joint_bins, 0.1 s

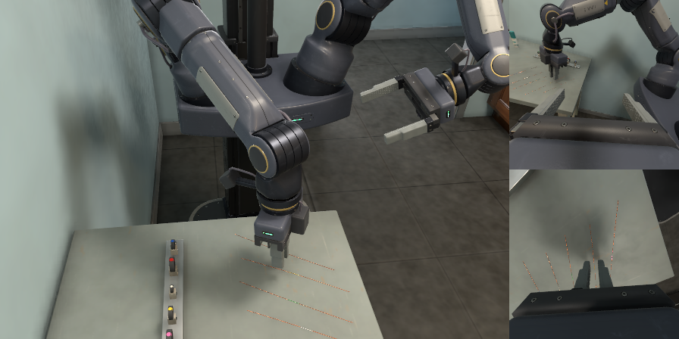R joints -5 61 12 62 148 -62 149, 620 -93 885, 5 4 -100, -85 53 -2, 14. L joints 11 32 -7 98 50 80 55, 452 133 1039, -4 -94 -34, -99 0 14, 110. Torso joints 522. Camera 1116 -245 1494, -76 16 -63, 20 98 1

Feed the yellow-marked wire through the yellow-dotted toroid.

127 133 127 124 127 125 129 33 128 128 128 128 128 128 128 255 128
